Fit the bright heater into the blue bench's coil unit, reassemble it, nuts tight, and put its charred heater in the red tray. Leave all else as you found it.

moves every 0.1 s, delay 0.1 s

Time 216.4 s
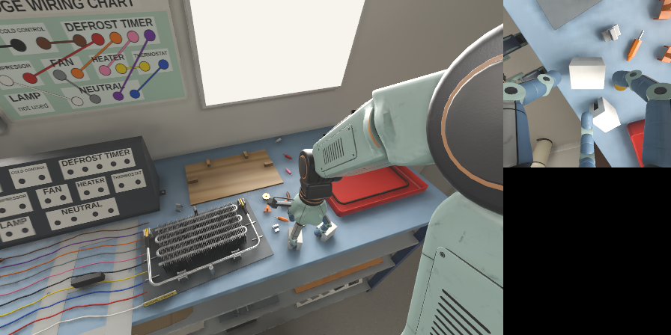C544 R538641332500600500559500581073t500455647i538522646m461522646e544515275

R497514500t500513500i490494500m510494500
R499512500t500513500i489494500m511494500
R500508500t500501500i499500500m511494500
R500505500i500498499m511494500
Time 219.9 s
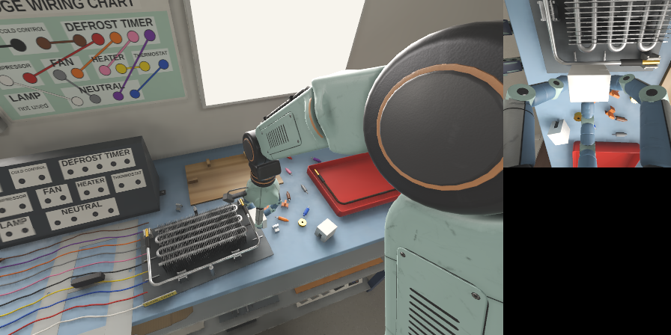C544 R509636342500600500514500599040t500468647i530520647m487508642e536519281

R500510500500499500500m503499499
R500503500
hold
hold
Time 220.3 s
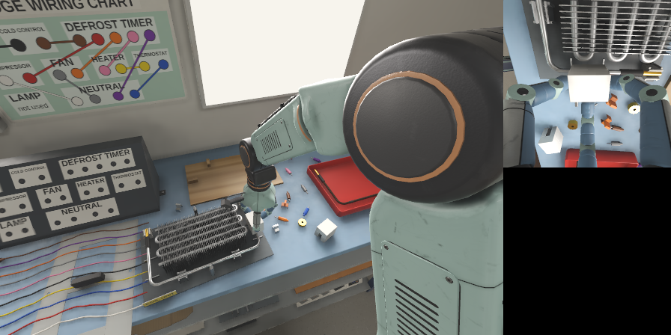C544 R508639342500600500512500599040t500468647i530520647m487508643e535520283

R499500498500502500500
R498500496499503500500
R498502497498503499500
R499505500497501499500
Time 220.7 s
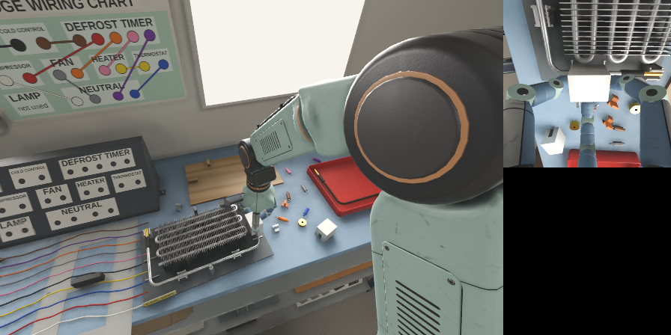C544 R507639341500600499515501599040t500468647i530520647m487508643e535520283

R499507501497500499500
R500507500497500499500m502500499
R500507500
R500506500
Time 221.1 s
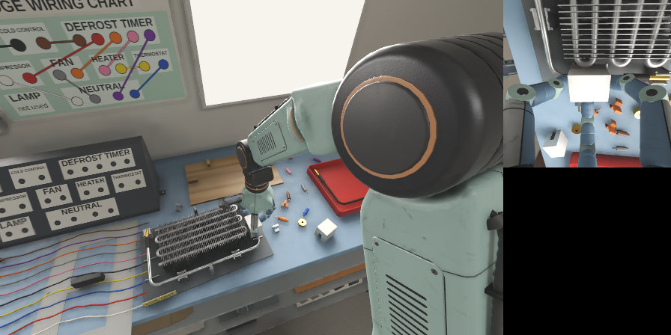C544 R507642341502600494516505599040t500468647i530520647m487508643e533522286

R500505500
R500504500
R499503502
R499501504
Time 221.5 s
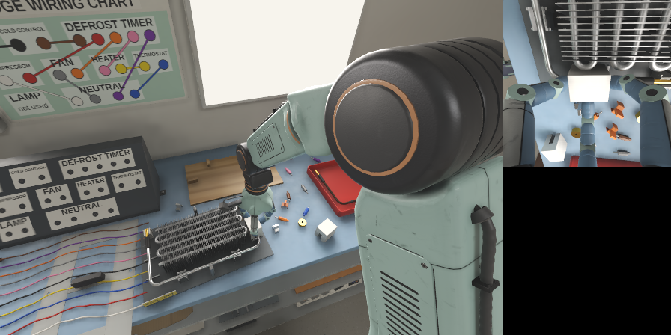C544 R507644341502600494516506599040t500468647i530520647m487509643e533523287

R499501503502500500500
R500501499503500501500
R501501498504500502500m501499500
R501501498504500502500
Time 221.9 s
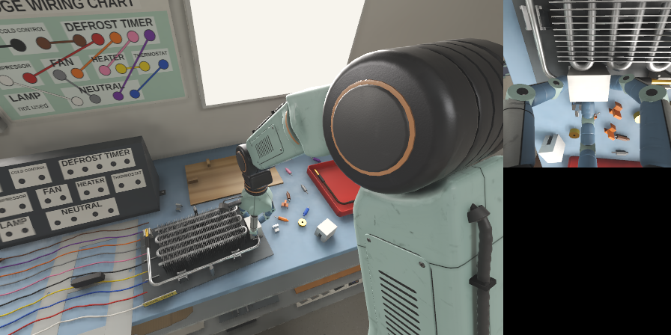C544 R507645342501600498516502599040t500468647i530520647m487509643e533522286

hold
R500500499i485484494m503497498
Ri486483494m501498499
hold
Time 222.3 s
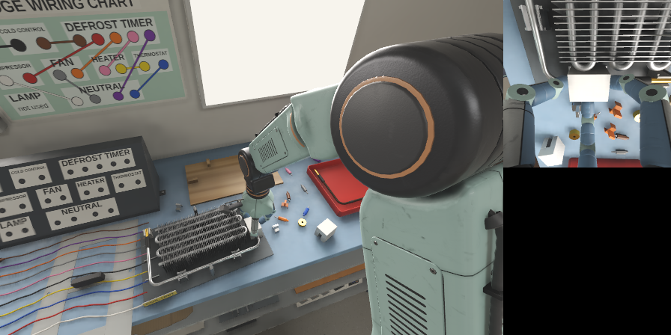C544 R507645341500600500515500599039t500468647i530520647m487507643e534521285

Rt500517494i482480491m505498497
R500502499t500525490i473475484m514493491
R500505499t500527489i470474482m516492490
R500508500i470473482m514493491
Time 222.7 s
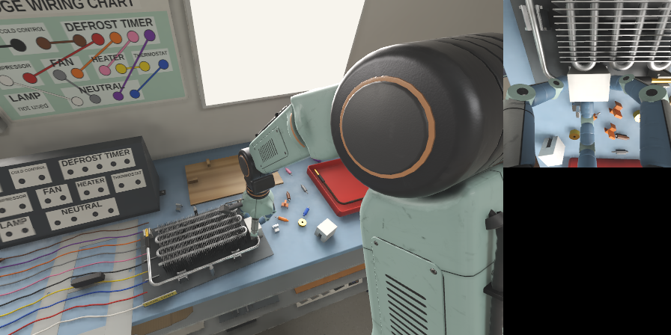C544 R507645341500600500515500599038t500468647i529520647m489507641e533521286

R500511500i472474484m514493492
R500512500
R499514500i469479484m515491490
R499514500
